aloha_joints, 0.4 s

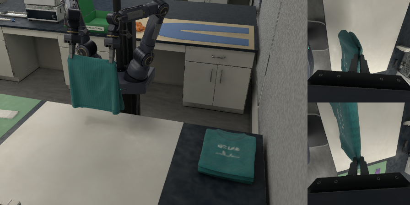R joints -83 7 -52 98 -23 71 -56, 409 -115 426, 34 -1 -94, 94 0 34, 7. L joints -32 4 1 99 -28 73 127, 409 123 427, 34 -1 -94, 94 0 34, 6. Torso joints 573. Base. Camera 1846 742 1128, -82 -22 -53, -26 97 0
[-0.564, 0.063, 0.025, 1.723, -0.494, 1.273, 2.221, 0.05, -1.442, 0.128, -0.915, 1.714, -0.394, 1.239, -0.986, 0.06, 0.573, 0.000, 0.000, 0.000]

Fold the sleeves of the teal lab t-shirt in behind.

[-0.539, 0.129, 0.007, 1.648, -0.492, 1.257, 2.180, 0.04, -1.335, 0.221, -0.909, 1.637, -0.308, 1.202, -1.094, 0.04, 0.572, -0.026, 0.000, 0.002]
